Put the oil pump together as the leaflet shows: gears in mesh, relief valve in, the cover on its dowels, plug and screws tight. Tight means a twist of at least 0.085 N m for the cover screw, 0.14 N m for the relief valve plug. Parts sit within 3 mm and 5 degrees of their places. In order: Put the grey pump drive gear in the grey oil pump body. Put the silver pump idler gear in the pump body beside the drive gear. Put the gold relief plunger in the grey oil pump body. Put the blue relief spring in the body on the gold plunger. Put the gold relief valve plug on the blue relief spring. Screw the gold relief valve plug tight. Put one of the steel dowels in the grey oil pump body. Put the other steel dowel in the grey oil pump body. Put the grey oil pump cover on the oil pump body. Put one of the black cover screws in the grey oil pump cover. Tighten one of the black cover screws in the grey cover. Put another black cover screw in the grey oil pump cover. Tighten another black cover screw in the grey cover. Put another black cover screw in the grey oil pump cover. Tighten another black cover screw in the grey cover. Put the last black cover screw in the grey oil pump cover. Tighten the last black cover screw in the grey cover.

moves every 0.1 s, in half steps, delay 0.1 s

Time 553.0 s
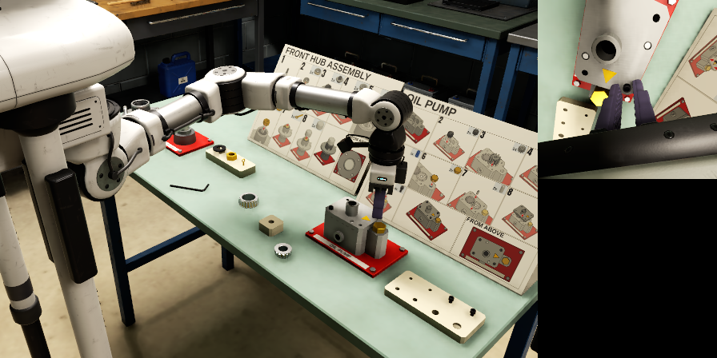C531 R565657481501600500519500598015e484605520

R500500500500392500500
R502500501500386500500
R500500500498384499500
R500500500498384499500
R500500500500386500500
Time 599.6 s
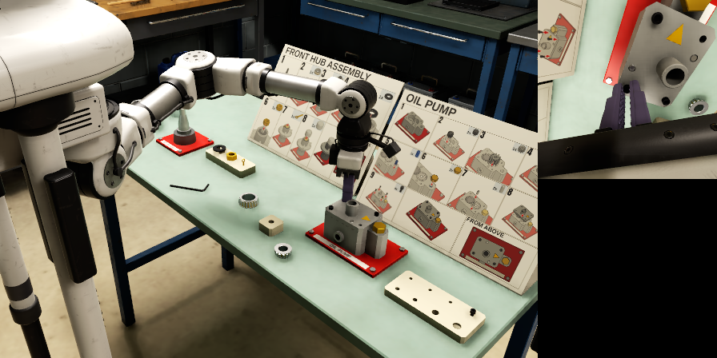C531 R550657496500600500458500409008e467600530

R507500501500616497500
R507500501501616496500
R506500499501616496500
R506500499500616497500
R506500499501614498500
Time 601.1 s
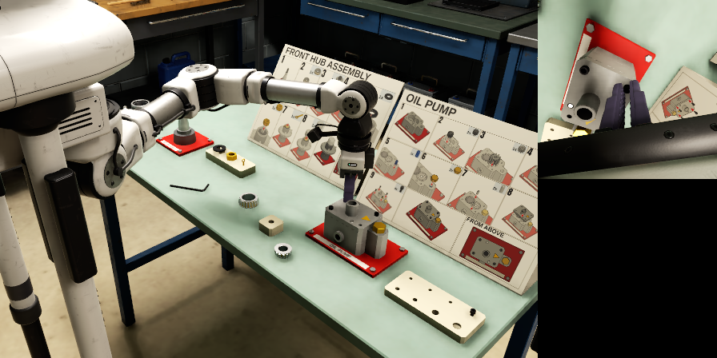C531 R551658496501600500517500599008e468607530

hold
hold
R503500502500500497510
R503500502500500497507
hold
hold
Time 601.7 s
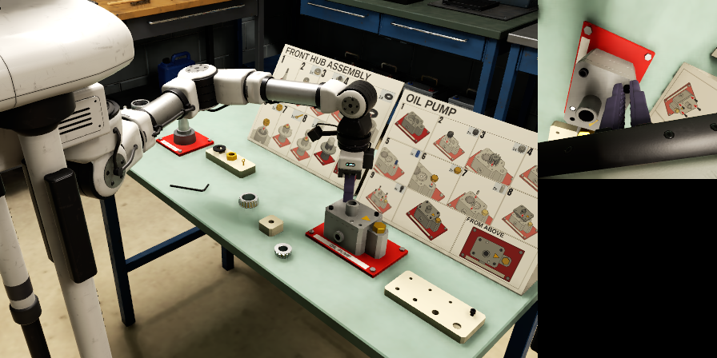C531 R551658496501600500518500598009e467607530

hold
hold
R500498500500476500500
R500500500499432502500
R500500500499398502500
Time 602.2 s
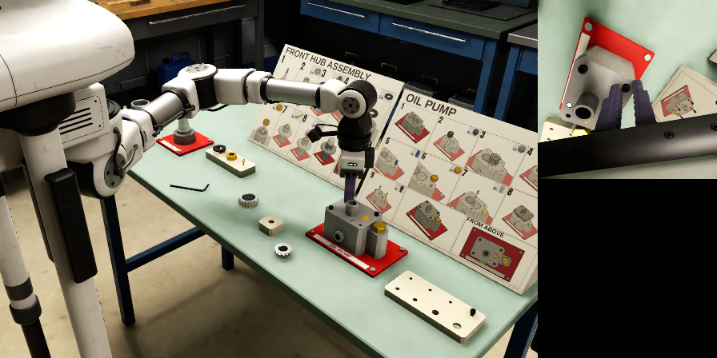C531 R551657496501600500497500600015e467607530

R500500500500386500500
R498500499500384500500e500500500
R498500499497382500500
R500500500497384500500
R500500500499384502500
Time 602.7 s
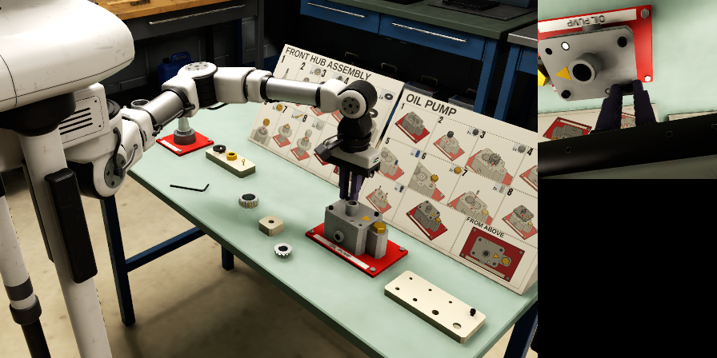C531 R551657496502600500412502548015e467606530

R501500498499384502500
R501500498500384500500
R500500500500384500500
R500500500498384499500
R500500500498384499500
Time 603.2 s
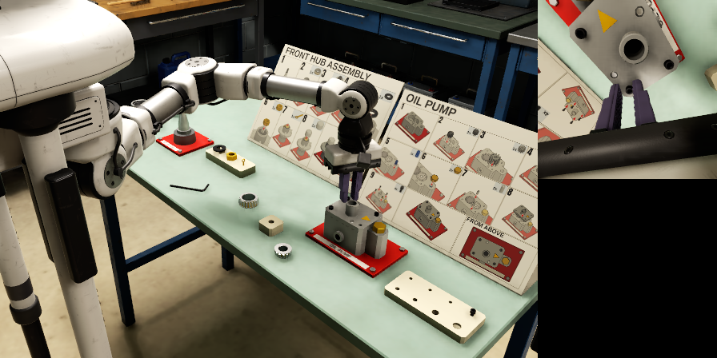C531 R551657496501600500415501448015e467603530

R500500500499384502500
R500500500499384502500
R500500500498384499500
R499500502498384499500e497494500
R499500502499384502500
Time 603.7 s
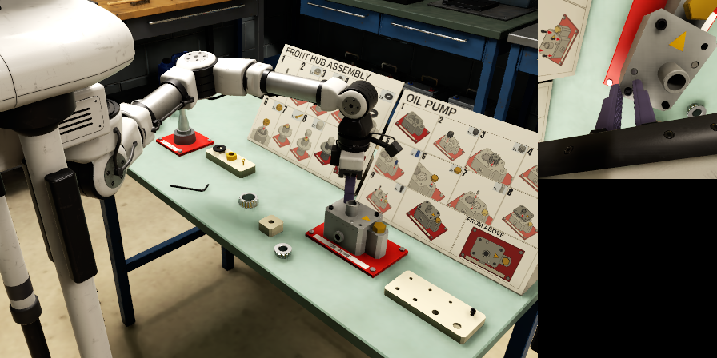C531 R551657496502600500502500400015e467600530

R500500500499384502500
R501500498500384500500
R500500500500384500500
R500500500500384500500
R500500500497384500500
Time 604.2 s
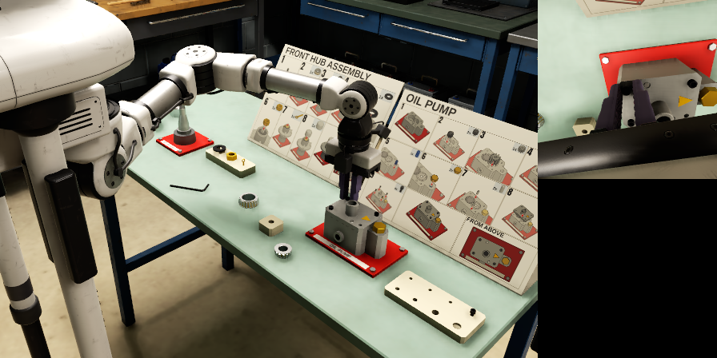C531 R551657496501600500588499452015e467596529

R500500500497384500500e498490499
R499500502500408500500
R500500500500454500500
R500500500500488500500
hold
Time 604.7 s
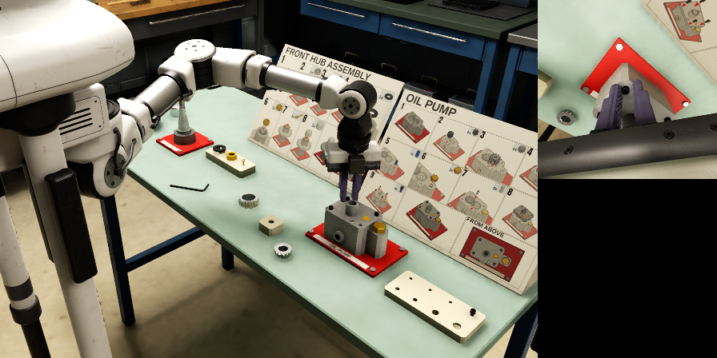C531 R551657496502600500599498513015e466594529

R500500500500500500485
hold
hold
hold
hold
hold
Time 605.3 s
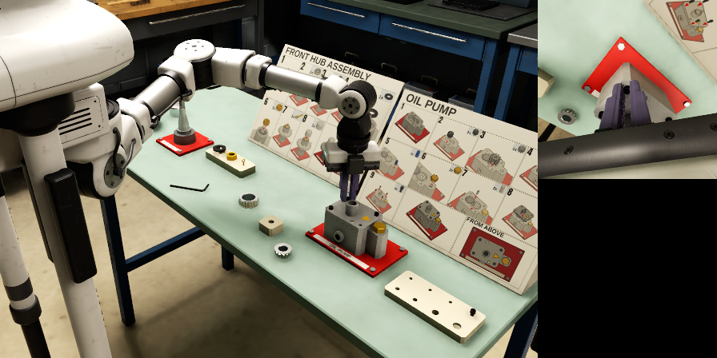C531 R551657496501600500599499513008e466594529

R504500501501526498500
R504500501501570498500
R504500501501602498500
R504500501501614498500
R504500501501618498500
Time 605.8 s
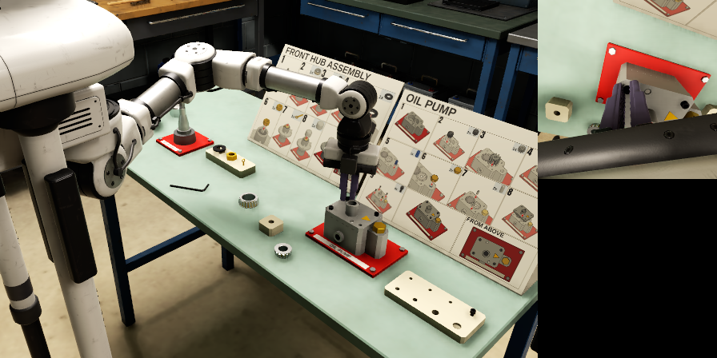C531 R551657496501600500588499452008e467596529

R504500501500618497500
R504500501500618497500
R504498501501618498500
R504498501501618498500e504518501
R506498499500616497500
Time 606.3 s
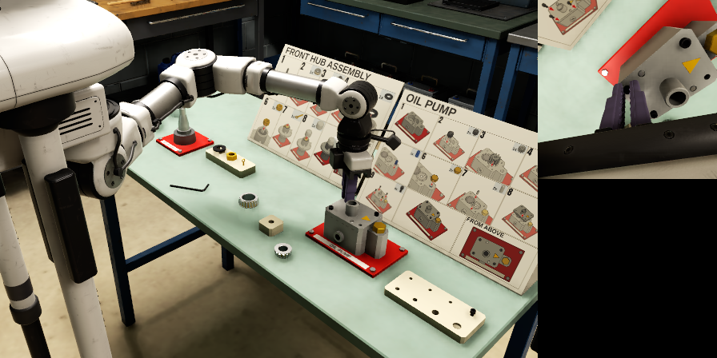C531 R551658496500600500513500401008e467599529

R506498499500616497500
R504498501500618497500
R504498501500618497500
R504498501500618497500
R504498501502618497500
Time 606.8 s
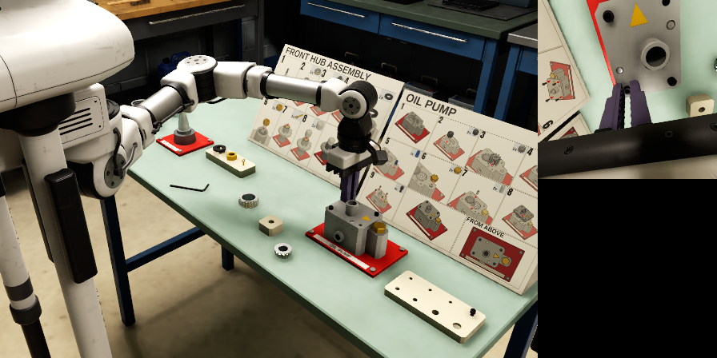C531 R551658496501600499415500447009e467603530

R503498502502618497500
R505498504501618498500
R505498504501618498500
R506498502502618497500
R506498502502618497500e503512500
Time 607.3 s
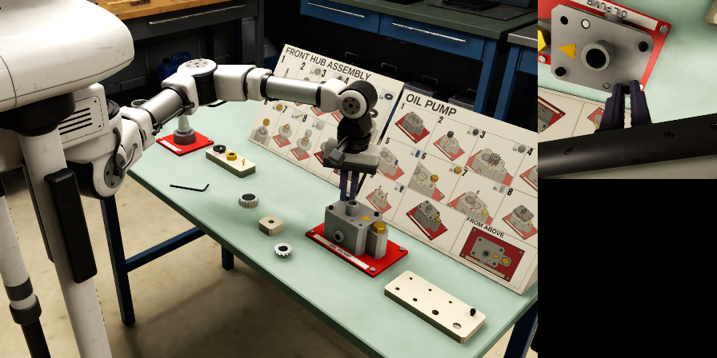C531 R551658496501600500412501547009e467605530

R504498501501620498500
R503498500500620497500
R503498500500618497500
R501498498501616498500
R500500500503592500510
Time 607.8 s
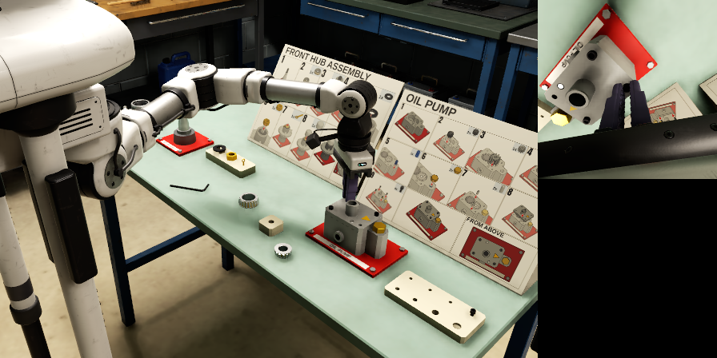C531 R551657496502600500497500600009e467607530

R500500500502548501509
R500500500500514500500
hold
hold
hold
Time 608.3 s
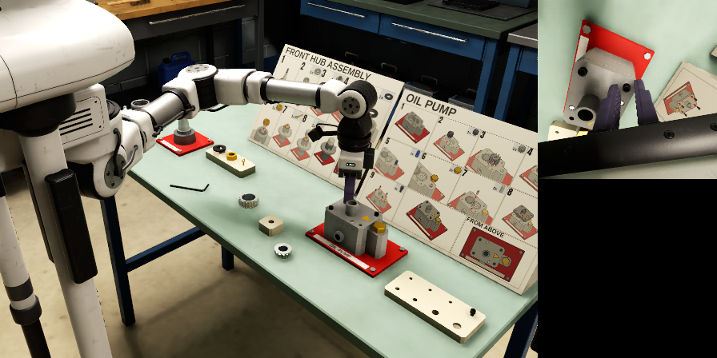C531 R551657496502600500518500598018e467607530

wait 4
R507488501500496500504
R518478496500490500500
R542474482500472500500
R563478465499452502500
R570482446499430502500
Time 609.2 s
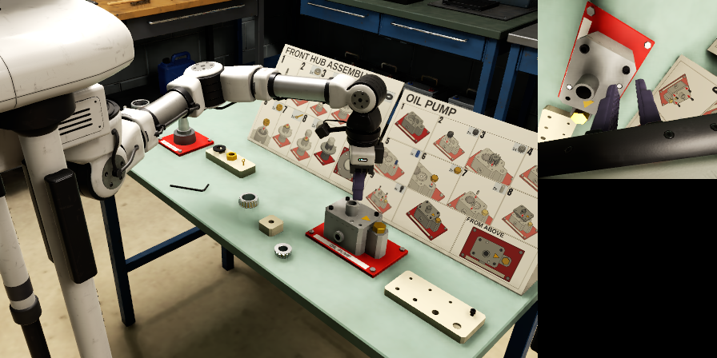C531 R559653493501600499499501600022e475604526

R567490428500414500500
R557498418500404500500
R550504414500400500500
R541508415500398500500e559500445
R536510416500398500500e552506447
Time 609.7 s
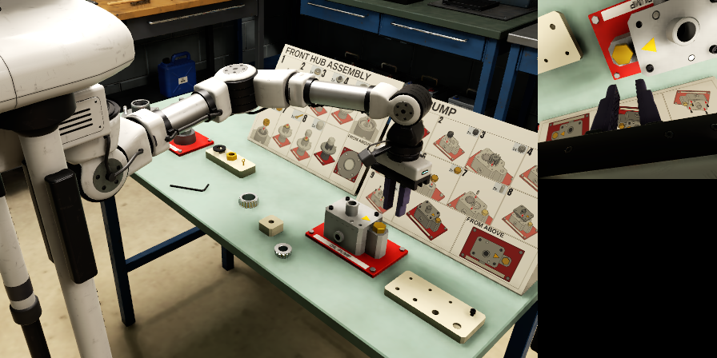C531 R573652474501600500430501572022e490602514

R533514419500398500500
R533518419500398500500
R533520419501396498500
R534520418501396498500
R537522417500398500500
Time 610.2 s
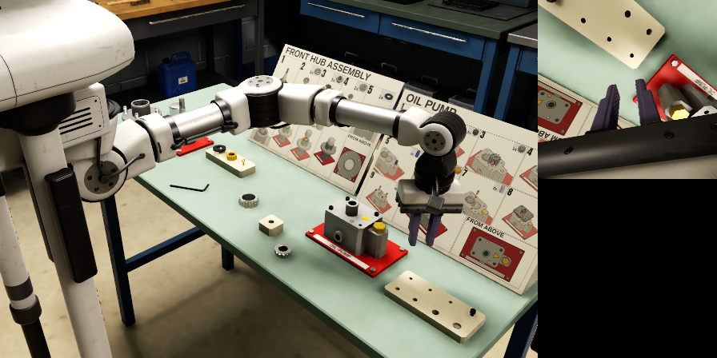C531 R582656453500600501401500487022e503603499

R543526417500400500500
R548530416501404498500
R554532418501412498500
R550530433501430498500
R544526451501450498500
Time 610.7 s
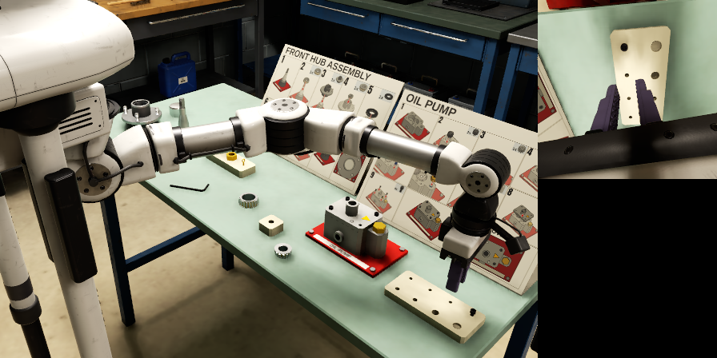C531 R596664430499600501448500415022e516606471

R533516470500470497500
R522510482498484499500
R511504493500492500500
hold
hold
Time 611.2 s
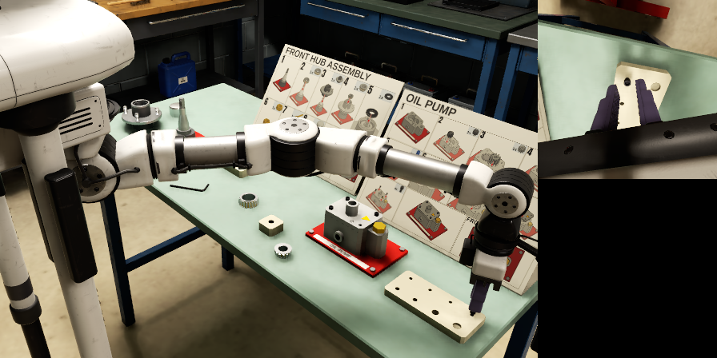C531 R601666426500600501462500407022e518608461

hold
R502510501500502497500
R500518500
R500522500
R500518500
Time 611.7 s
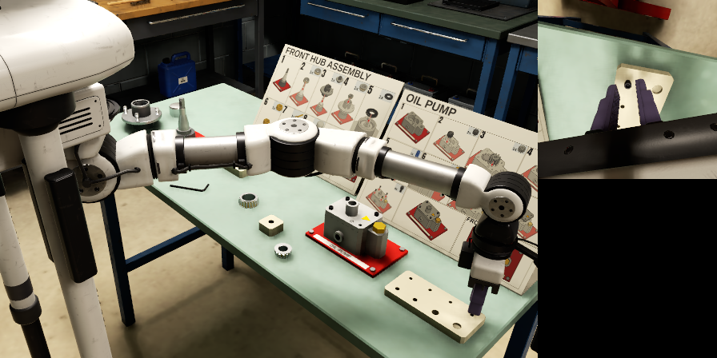C531 R601669426501600501461501408022e518610462

R500516500
R499510502
hold
R500502500
hold
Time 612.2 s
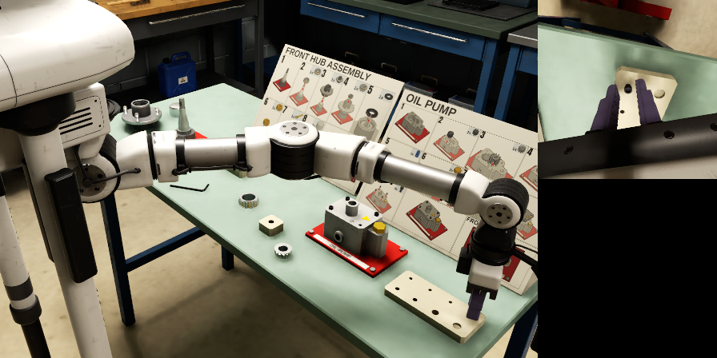C531 R601671426501600500461501408022e518611462

R500500500500500500478
hold
hold
hold
hold
hold
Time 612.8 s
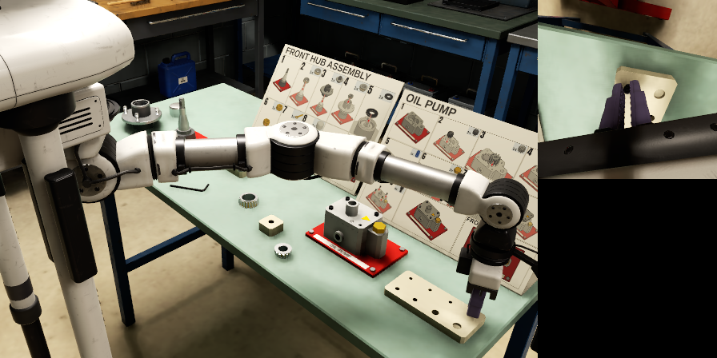C531 R601671426501600500461501408008e518611462

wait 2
R500488500
R498472503500496500500
R481454521500474500500
R462446542500448500500
R448448556498426499500
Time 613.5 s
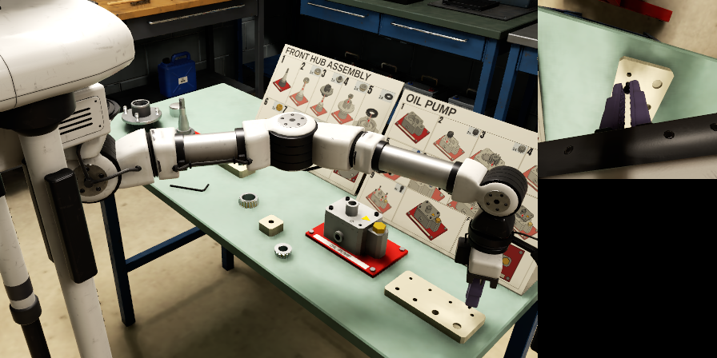C531 R597663430501600501479501402008e516606470

R443458560500412500500
R443468557499406502500
R445472554499406502500
R448476553499406502500
R449478552499406502500
